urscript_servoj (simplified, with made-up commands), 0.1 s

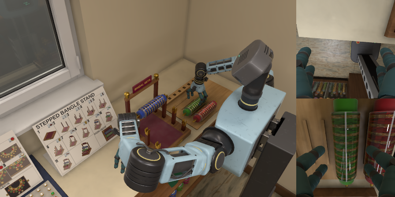R joints 71 72 -94 101 -100 69 35, 435 -367 92, 0 0 -100, -100 8 0, 68, tips 19 -42 131, 19 42 131, -19 42 131, -19 -42 131. L joints -17 121 11 129 -71 66 -48, 367 300 256, 0 0 -100, 0 -100 0, 112, tips 19 66 131, 19 -66 131, -19 -66 131, -19 66 131. Torso joints 814. Base. Camera -110 755 1174, 48 -57 -66, -77 -64 0
right: servoj([1.2376, 1.2580, -1.6390, 1.7579, -1.7538, 1.2091, 0.6136])
right: rq_move(99)
right: set_thumb([0.019, -0.042, 0.131])
right: set_index([0.019, 0.042, 0.131])
right: set_middle([-0.019, 0.042, 0.131])
right: set_ring([-0.019, -0.042, 0.131])
left: servoj([-0.2970, 2.1041, 0.1915, 2.2468, -1.2384, 1.1519, -0.8340])
left: rq_move(0)
left: set_thumb([0.019, 0.066, 0.131])
left: set_index([0.019, -0.066, 0.131])
left: set_middle([-0.019, -0.066, 0.131])
left: set_ring([-0.019, 0.066, 0.131])
set_torso([0.814])
set_base([0.000, 0.000, 0.0000])

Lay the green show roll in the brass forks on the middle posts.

right: servoj([1.2138, 1.2046, -1.6964, 1.6880, -1.7696, 1.1369, 0.6039])
right: set_ring([-0.019, -0.043, 0.131])
left: servoj([-0.2913, 2.1038, 0.1932, 2.2454, -1.2327, 1.1582, -0.8368])
set_torso([0.812])
set_base([0.000, 0.000, -0.0001])
